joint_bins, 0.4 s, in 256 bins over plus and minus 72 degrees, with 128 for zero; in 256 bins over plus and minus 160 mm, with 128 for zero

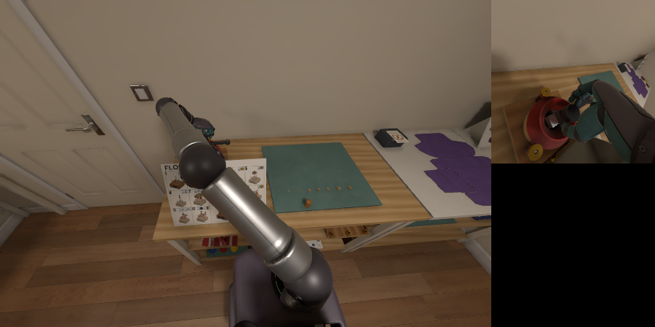R joints -49 57 -32 44 -11 79 85, 645 304 234, -1 0 -100, 61 -79 0, 45, tips 15 17 124, 24 77 125, 6 77 125, -10 41 61, -22 40 55. Torso joints 726. Base. Camera 21 151 758, 65 -5 -76, -8 -100 0

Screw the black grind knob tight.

146 105 156 161 128 73 55 118 128 128 128 128 128 128 128 128 128 128 128 129 129 128 130 128 128 128 128
